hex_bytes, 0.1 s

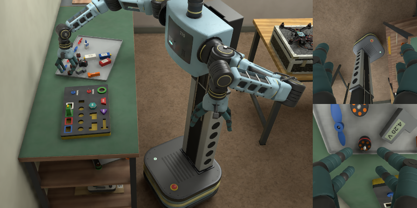R -447 1146 1437, -2 99 -15, 99 0 -15, 38, tips 19 -27 131, 19 27 131, -19 27 131, -19 -27 131. L 222 872 814, 0 100 0, -99 0 15, 112, tips 19 66 131, 19 -66 131, -19 -66 131, -19 66 131. Base. Camera 2046, 2 70 72, 100 -3 0

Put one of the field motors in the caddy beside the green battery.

80880184B80B7E97FFA91800800800800800800800800800800800800800800800800800800000800800800800800800800800800800800800800800800
